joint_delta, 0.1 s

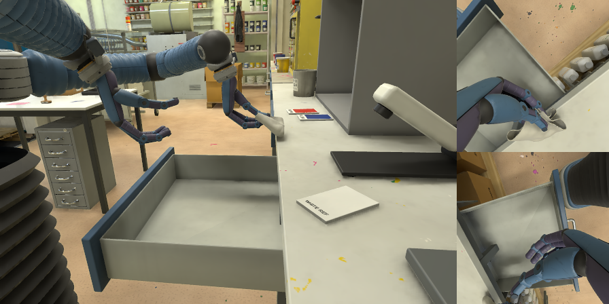R joints 116 21 -92 133 -110 80 89, 541 125 970, 83 44 -34, -30 -16 -94, 52, tips 15 8 144, 23 75 142, 6 75 142, -10 76 137. L joints 94 64 -77 119 73 -86 -123, 742 355 910, 85 4 -52, 52 3 86, 0, tips 14 -31 144, 24 -46 143, 6 -46 143, -11 -42 138. Torso joints 224. Camera 748 -465 1111, -12 93 -35, 99 12 -3

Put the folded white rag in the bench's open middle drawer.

R499500499500499499500501t500500500i500500500m500500500 L515501492500517492500500t502481498i497510495m500507496r500500500
